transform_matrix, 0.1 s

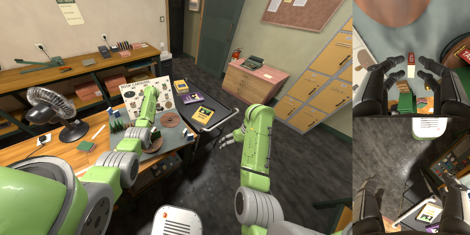R 469 -247 210, 0 0 -100, 0 100 0, 126, tips 18 -74 147, 18 74 147, -18 74 147, -18 -74 147. L 645 308 112, -7 18 -98, -94 -33 1, 29, tips 19 22 146, 18 -22 146, -18 -22 146, -18 22 147. Base. Head 10 48. Camera 112 14 792, 66 12 -75, 17 -98 0
right matrix: -1.000 0.000 -0.001 0.469 0.000 1.000 0.000 -0.247 0.001 0.000 -1.000 0.210; gripper: 0.126; thumb: 0.018 -0.074 0.147; index: 0.018 0.074 0.147; middle: -0.018 0.074 0.147; ring: -0.018 -0.074 0.147
left matrix: 0.326 -0.943 -0.071 0.645 -0.926 -0.333 0.179 0.308 -0.192 0.007 -0.981 0.112; gripper: 0.029; thumb: 0.019 0.022 0.146; index: 0.018 -0.022 0.146; middle: -0.018 -0.022 0.146; ring: -0.018 0.022 0.147
base: 0.000 0.000 0.000
head: 0.174 0.839

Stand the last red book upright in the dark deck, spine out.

right matrix: -1.000 0.000 -0.001 0.469 0.000 1.000 0.001 -0.247 0.001 0.001 -1.000 0.210
left matrix: 0.325 -0.943 -0.068 0.645 -0.926 -0.332 0.179 0.308 -0.191 0.005 -0.982 0.099; gripper: 0.028; index: 0.018 -0.023 0.147
